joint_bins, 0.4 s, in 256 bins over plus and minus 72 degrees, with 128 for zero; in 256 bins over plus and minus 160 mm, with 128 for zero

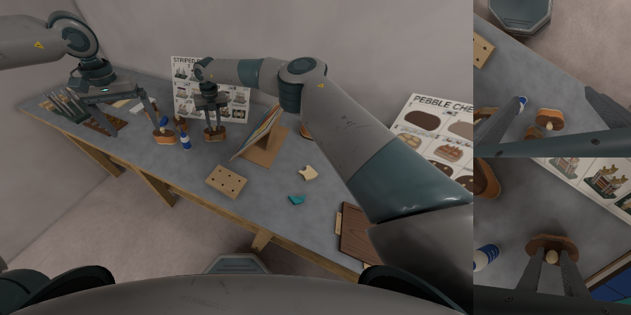R joints 93 -8 -106 50 -76 79 41, 709 108 75, 0 0 -100, 25 -97 0, 31. L joints 117 58 -109 113 -76 88 -113, 536 342 218, 0 0 -100, -26 97 0, 125. Torso joints 741. Base. Head 0 52. Camera 132 3 579, 62 0 -79, 0 -100 0

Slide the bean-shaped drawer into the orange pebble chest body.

128 128 128 128 128 128 128 62 128 128 128 128 128 128 128 249 128 128 128 128 128 128
